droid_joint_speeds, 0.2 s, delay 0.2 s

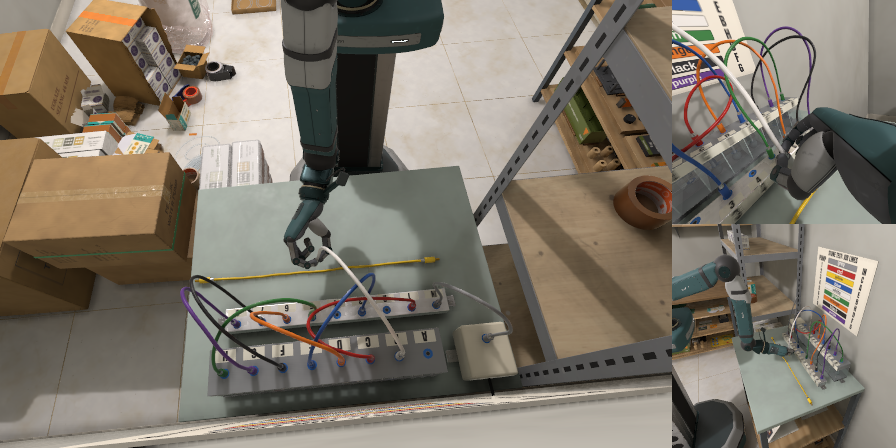R joints 11 62 119 -69 66, 625 -72 96, 74 42 -52, 53 -85 8, 0, tips 18 36 106, 20 53 108, 6 45 63. Torso joints 707. Base. Camera 884 -10 827, -44 -3 -90, -1 100 -3

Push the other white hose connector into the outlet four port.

[-0.13, 0.23, -0.49, 0.11, 0.11, 1.00, 0.000, 0.000, 0.000, 0.000, 0.000, 0.000, 0.000, 0.000, 0.000, 0.000, 0.000, 0.000, 0.00]
